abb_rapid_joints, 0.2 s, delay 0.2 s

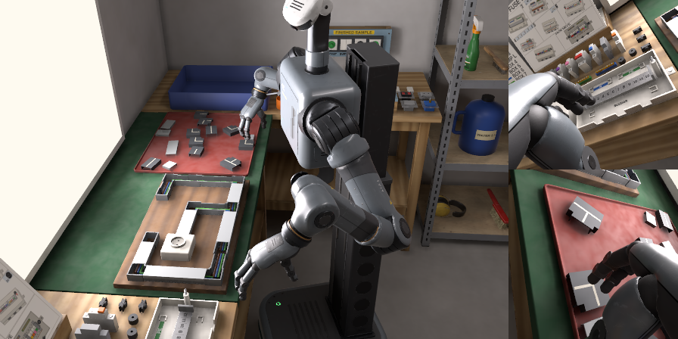R joints -52 17 47 135 74 -86 -57, 155 -482 864, -12 -7 -99, 87 47 -14, 72, tips 17 2 124, 28 90 124, 6 91 125, -13 40 67. L joints -25 29 55 140 65 -99 -9, 297 504 1024, 0 0 -100, -100 0 0, 96, tips 17 13 122, 29 -106 123, 6 -107 125, -18 -107 121. Torso joints 674. Base. Camera 439 1307 1839, -13 -83 -54, -98 17 -4
T_ROB_R: MoveAbsJ [-52.4,16.6,46.7,135.3,74.1,-85.6,-56.6], vmax, fine, tool0;
T_ROB_R: g_MoveTo 71.6;
T_ROB_R: Set_thumb [16.5,2.5,123.6];
T_ROB_R: Set_index [27.5,90.3,124.4];
T_ROB_R: Set_middle [5.6,90.9,124.6];
T_ROB_R: Set_ring [-13.1,40.3,66.9];
T_ROB_L: MoveAbsJ [-24.8,29.0,55.3,140.1,64.7,-98.6,-9.5], vmax, fine, tool0;
T_ROB_L: g_MoveTo 96.0;
T_ROB_L: Set_thumb [16.9,12.7,122.0];
T_ROB_L: Set_index [29.1,-106.0,123.5];
T_ROB_L: Set_middle [5.6,-106.9,124.6];
T_ROB_L: Set_ring [-18.0,-107.0,121.0];
Set_torso [674.2];
Set_base [0.0,0.0,0.0];

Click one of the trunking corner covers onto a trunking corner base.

T_ROB_R: MoveAbsJ [-51.3,16.5,43.4,132.8,71.4,-83.6,-58.2], vmax, fine, tool0;
T_ROB_R: g_MoveTo 71.9;
T_ROB_R: Set_thumb [16.6,2.3,123.6];
T_ROB_R: Set_index [27.7,90.4,124.4];
T_ROB_R: Set_middle [5.6,91.0,124.7];
T_ROB_R: Set_ring [-13.3,40.1,66.5];
